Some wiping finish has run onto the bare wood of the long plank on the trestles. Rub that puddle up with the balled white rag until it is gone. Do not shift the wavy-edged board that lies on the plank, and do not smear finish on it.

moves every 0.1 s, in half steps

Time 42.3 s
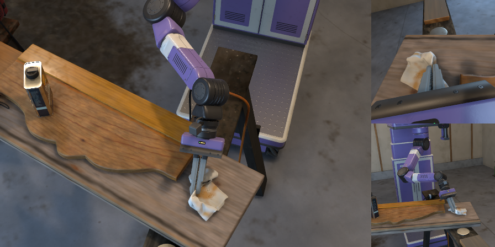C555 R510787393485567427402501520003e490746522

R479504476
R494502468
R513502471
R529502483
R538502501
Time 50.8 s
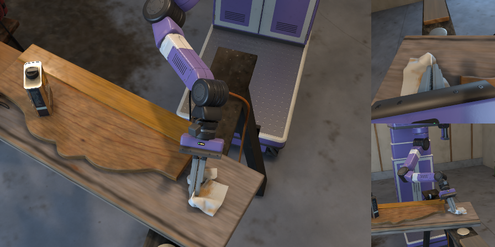C555 R510787392485567427402500520003e490746521

R532502467
R542502474
R536502491
R521502508
R502502523
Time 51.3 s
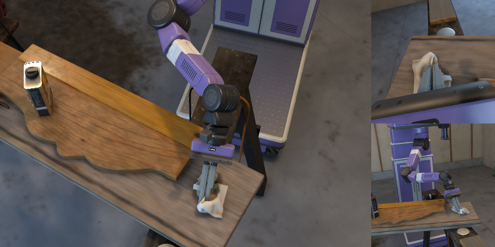C555 R517787389485567427402500521003e493746515

R481502533
R466504532
R461504520
R472504506
R490504488
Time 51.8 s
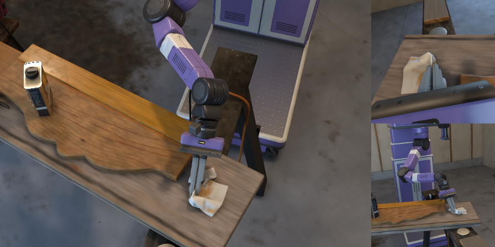C555 R510787393485567427402500520003e490747522

R515504474
R541504467
R555504472
R552504486
R540504496
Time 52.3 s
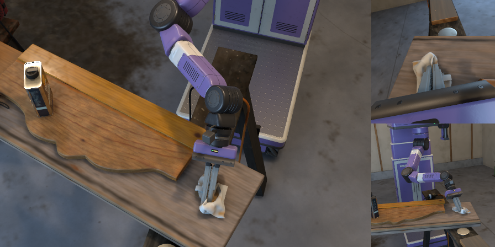C555 R519787387484567427402500521003e495746514

R522504500
hold
hold
hold
R492504512
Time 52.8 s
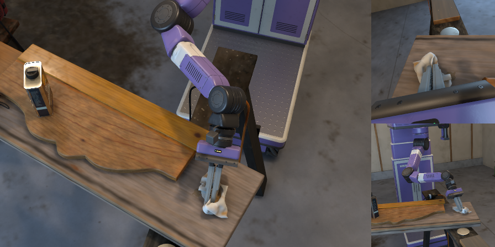C555 R520787387484567427402500521003e496747513

R468504528
R446504526
R439504505
R455504479
R479504458
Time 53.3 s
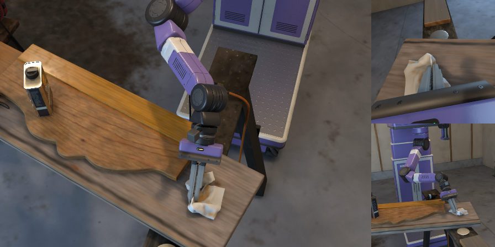C555 R509787387485567427402500520003e492746518

R510504454
R538502465
R548502489
R542502515
R519502534
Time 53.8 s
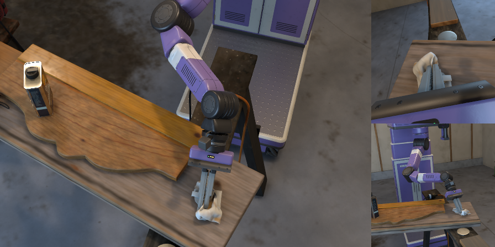C555 R516787384485567427402500521003e496745511

R489504544
R465504534
R449504512
R454504488
R473504464
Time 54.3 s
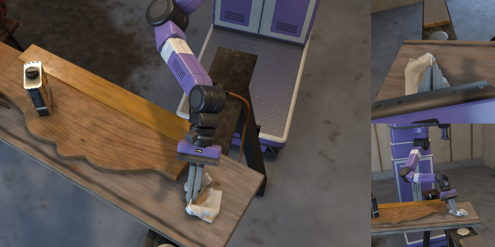C555 R508787386485567427402500520003e492746517

R500504455
R529504461
R545502482
R546502510
R528502532
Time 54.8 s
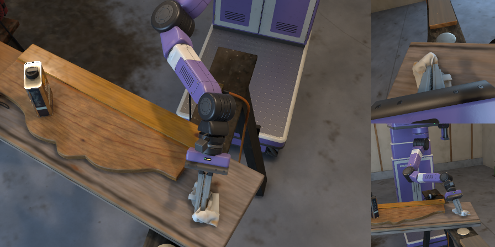C555 R515787382485567427402500521003e496745511

R500504545
R474504538
R456504520
R457504496
R468504470
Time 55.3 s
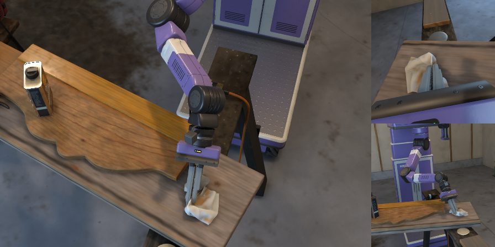C555 R507787386485567427402500520003e492746517

R496504460
R524504461
R543502477
R548502502
R534502526
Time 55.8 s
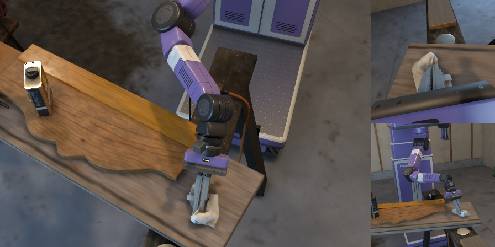C555 R514787381484567427402500521003e497745510

R510504543
R483504543
R461504527
R455504504
R463504479
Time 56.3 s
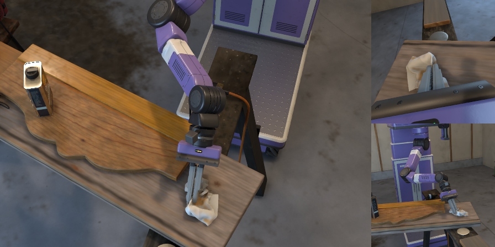C555 R507787386485567427402500520003e493747517

R489504465
R518504460
R540502473
R553502498
R560502519
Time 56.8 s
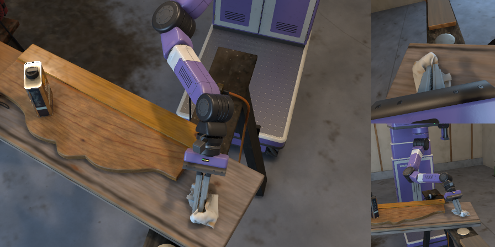C555 R514787381484567427402500521003e497745511

R566502529
R569504537
R569504542
R567504545
R565504549
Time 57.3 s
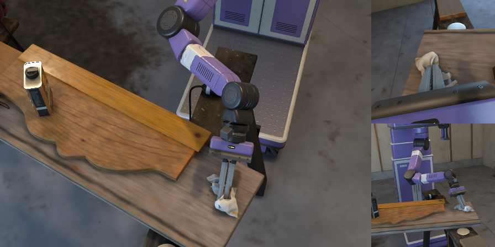C555 R531787391484567427402500521003e500752514

R563504552
R557504556
R542504546
R521504524
hold
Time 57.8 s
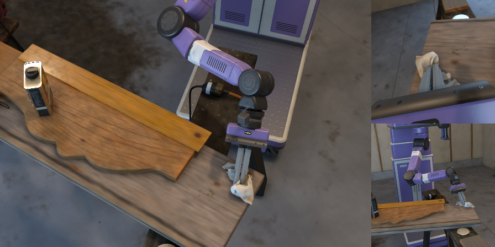C555 R541787400484566427402500521003e500754517

hold
R500504500
R469504486
R431504472
R411504464
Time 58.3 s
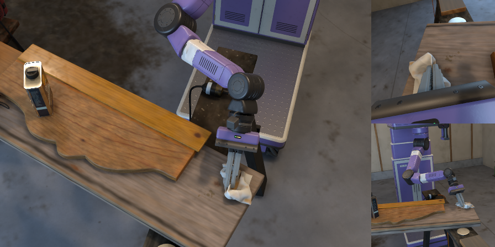C555 R532787396485567427402500520003e498752517

R407504462
R409504463
R412502462
R430502460
R457502460
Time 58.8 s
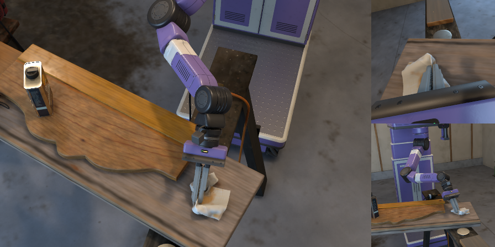C555 R511787386485567427402500520003e493746516

R491502460
R520502461
R540502478
R547502504
R536502530
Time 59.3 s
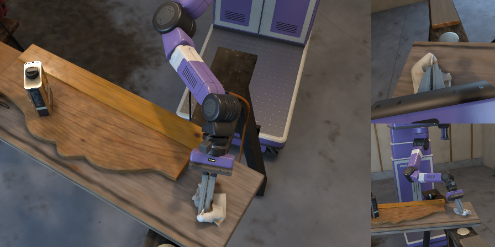C555 R517787381484567427402500521003e497744509

R514502543
R485504537
R464504522
R462504494
R472504470
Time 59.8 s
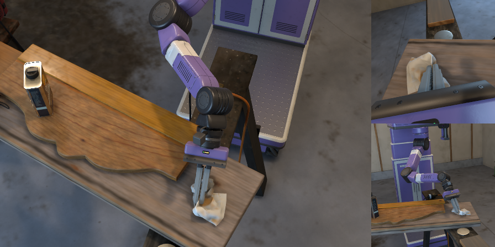C555 R512787385485567427402500520003e494747515

R504504462
R531504466
R549504487
R554502512
R536502536
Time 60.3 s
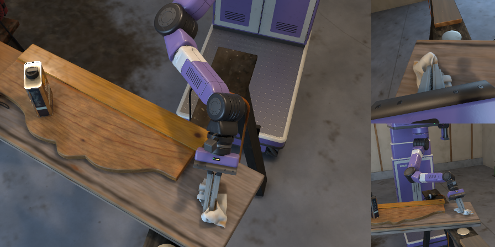C555 R520787382484567427402500521003e499746509

R508504547
R480504535
R465504516
R467504490
R481504468
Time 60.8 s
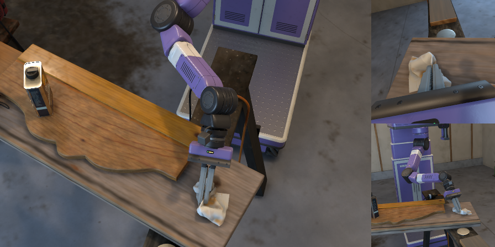C555 R515787385485567427402500520003e496748515

R510504462
R534504468
R548502493
R545502521
R522504540
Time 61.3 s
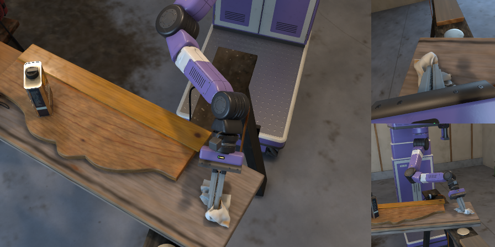C555 R523787383485567427402500521003e500747509

R494504546
R470504532
R458504508
R464504482
R482504464
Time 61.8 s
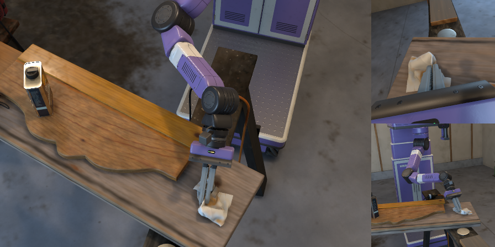C555 R516787385485567427402500520003e496749515

R515504463
R538504474
R547502501
R545502527
R548502542
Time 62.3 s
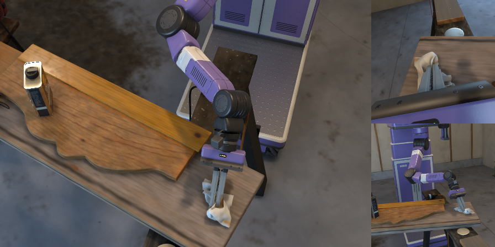C555 R525787384484567427402500521003e500749510

R553504550
R557504551
R556504553
R555504555
R550504552
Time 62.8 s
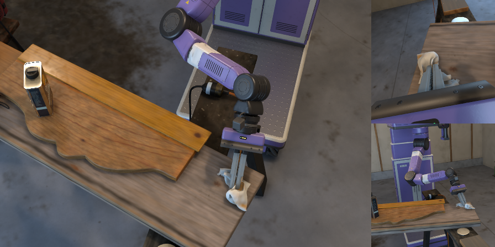C555 R539787398485566427402500521003e502756516

R530504533
hold
R506504505
hold
Re481468488
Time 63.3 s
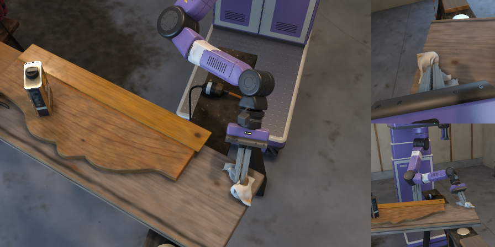C555 R541787400484567427402500521003e500754516

R499504502
R471504483
R439504462
R422504451
R418502449
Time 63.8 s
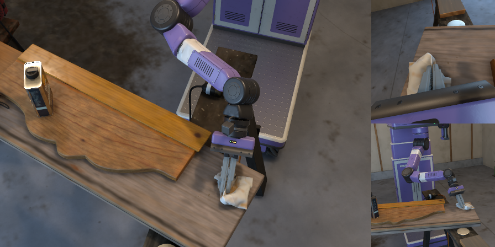C555 R529787392485567427402500520003e495747515

R418502449
R421502453
R434502466
R453502483
R478502486
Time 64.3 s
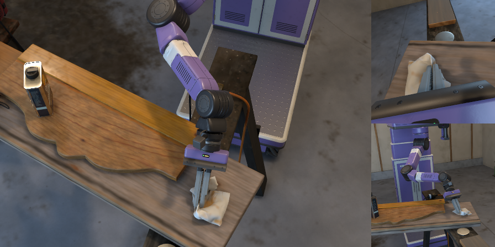C555 R512787383485567427402500520003e493741512

R500502487
R524502497
R543502508
R547502517
R542502519
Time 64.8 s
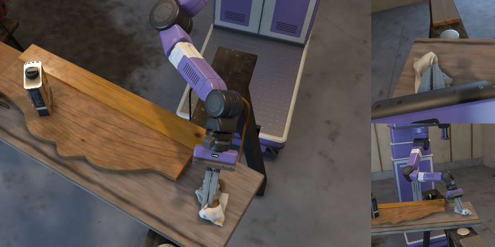C555 R519787384484567427402500521003e495743511

R519504516
R495504511
R480504503
R476504494
R488504489
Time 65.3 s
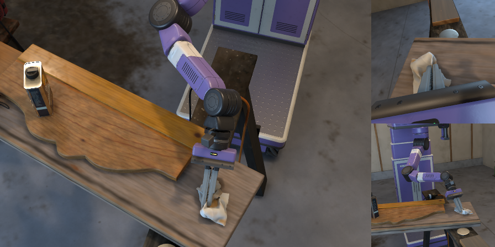C555 R518787384485567427402500520003e494743512

R505504487
R518504496
R522502509
R512502517
R493502514
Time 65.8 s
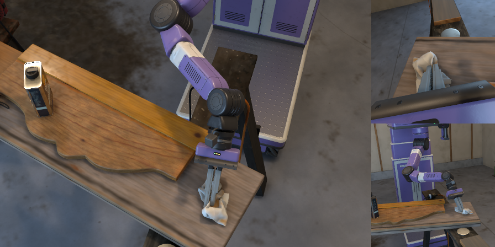C555 R520787385485567427402500521003e495744512

R481504502
R482504491
R498504490
R521504497
R547502517
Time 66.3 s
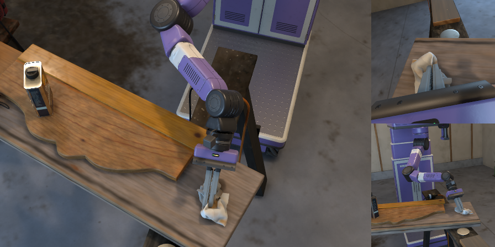C555 R520787384484567427402500521003e495744511

R569502537
R574504549
R571504554
R568504559
R560504558
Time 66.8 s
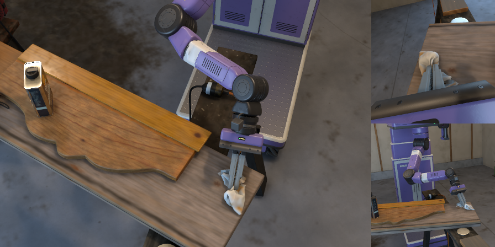C555 R538787398485567427402500521003e498751515

R536504539
R516504517
hold
hold
R505492503503500499519e486474488
